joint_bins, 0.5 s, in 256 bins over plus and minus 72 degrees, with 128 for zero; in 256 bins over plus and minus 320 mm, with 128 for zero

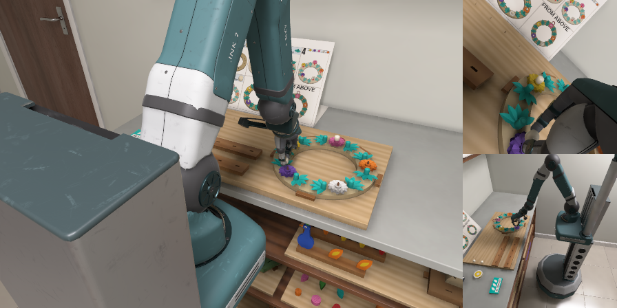R joints -2 26 136 -19 0, 501 29 80, 0 0 -100, 100 3 0, 4, tips 15 32 124, 16 58 126, 7 44 65. Torso joints 642. Base. Camera -195 -259 595, 69 46 -56, 54 -84 -3

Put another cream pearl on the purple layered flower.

129 127 129 128 128 0 128 128 128 128 128 128 128 128 128 128 128 128 128
